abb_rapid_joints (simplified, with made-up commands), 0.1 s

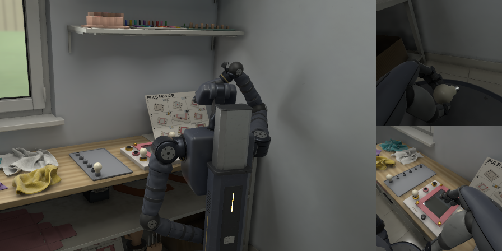R joints 104 28 -33 113 -68 97 -109, 288 -28 1095, -33 38 -87, 76 65 0, 96, tips 15 -12 123, 21 106 124, 4 106 125, -13 107 122, -28 104 102. L joints -3 15 -87 83 -43 -22 92, 80 -150 327, -27 -46 -84, -79 61 -9, 30, tips 15 -24 124, 23 -69 125, 6 -68 125, -9 -40 61, -21 -40 56. Torso joints 436. Base. Camera -1414 618 1503, 91 -30 -28, -30 -95 5
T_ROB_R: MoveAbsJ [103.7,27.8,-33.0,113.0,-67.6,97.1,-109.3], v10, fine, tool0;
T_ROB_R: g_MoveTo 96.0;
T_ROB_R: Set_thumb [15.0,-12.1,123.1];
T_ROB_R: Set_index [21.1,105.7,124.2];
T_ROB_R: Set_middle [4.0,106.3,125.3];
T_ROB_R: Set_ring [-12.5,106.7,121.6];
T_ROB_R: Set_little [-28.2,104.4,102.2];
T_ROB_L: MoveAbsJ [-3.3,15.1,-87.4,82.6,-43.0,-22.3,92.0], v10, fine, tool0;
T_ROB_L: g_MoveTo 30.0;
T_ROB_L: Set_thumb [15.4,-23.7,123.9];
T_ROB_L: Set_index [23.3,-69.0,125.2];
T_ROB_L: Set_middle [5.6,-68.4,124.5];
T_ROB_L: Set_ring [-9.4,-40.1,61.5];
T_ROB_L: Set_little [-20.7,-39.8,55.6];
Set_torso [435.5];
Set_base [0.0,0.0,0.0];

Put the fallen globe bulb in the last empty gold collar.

T_ROB_R: Set_thumb [14.9,-12.0,123.1];
T_ROB_L: MoveAbsJ [-2.4,16.0,-89.0,85.5,-40.8,-24.4,90.8], v150, fine, tool0;
T_ROB_L: g_MoveTo 15.6;
T_ROB_L: Set_thumb [17.4,-51.7,114.8];
T_ROB_L: Set_index [22.3,-52.9,120.2];
T_ROB_L: Set_middle [5.6,-54.4,119.5];
T_ROB_L: Set_ring [-10.4,-40.1,58.5];
T_ROB_L: Set_little [-20.7,-39.8,53.6];
